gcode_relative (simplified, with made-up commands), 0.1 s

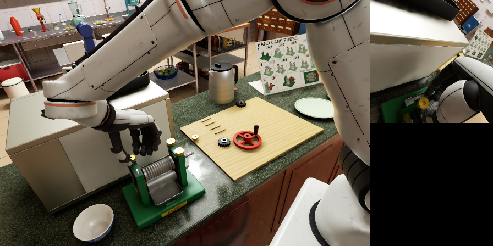R 595 166 189, -5 -1 -100, 34 -94 -1, 29, tips 20 40 177, 30 90 178, 6 90 177, -18 92 173, -40 94 155. Base. Camera 124 412 626, 58 -59 -56, -75 -66 -9

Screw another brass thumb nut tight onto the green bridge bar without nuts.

G91 G1 X0.5 Y0.5 Z-0.2 A0.0 B0.1 C0.3 S25.5
